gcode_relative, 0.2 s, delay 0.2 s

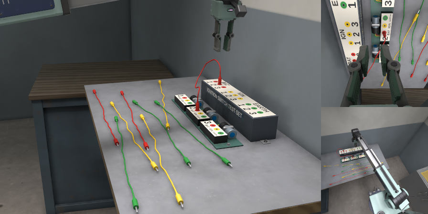R 813 199 260, -1 9 -100, -100 -4 0, 19. Base. Camera 343 -805 478, 25 90 -35, 96 -27 0

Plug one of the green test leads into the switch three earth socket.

G91 G1 X-20.8 Y-48.3 Z-5.5 A-10.2 B-0.4 C1.1 S18.8
